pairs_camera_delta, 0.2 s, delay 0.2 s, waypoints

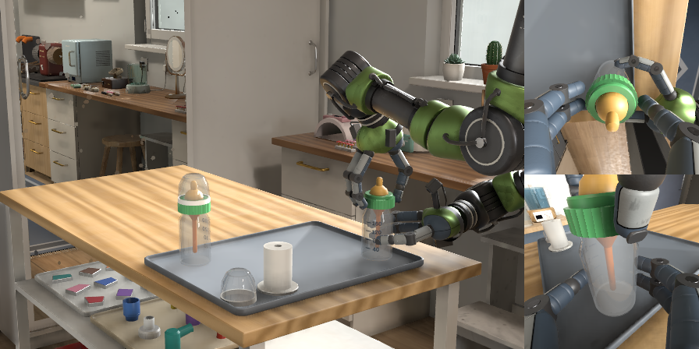R 221 112 1527, -98 18 -2, -6 -22 97, 51, tips 0 -34 145, 12 34 146, -12 34 146. L 216 42 1512, 0 98 22, 91 -9 41, 63, tips 0 40 145, 12 -39 146, -12 -39 146. Base. Camera 497, 0 -98 -22

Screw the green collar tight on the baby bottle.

R: position x=+1 y=+0 z=+1 rotation rx=+0.1 ry=-0.1 rz=-0.2 grip=-15 thumb thumb_x=+0 thumb_y=+31 thumb_z=-10 index index_x=+0 index_y=-26 index_z=-8 middle middle_x=+0 middle_y=-27 middle_z=-7 | L: position x=-1 y=+0 z=+0 rotation rx=-0.3 ry=-45.4 rz=-10.1 index index_x=+0 index_y=+0 index_z=+0 middle middle_x=+0 middle_y=+0 middle_z=+0 | base forward=+0 left=+0 turn_left=+0.0
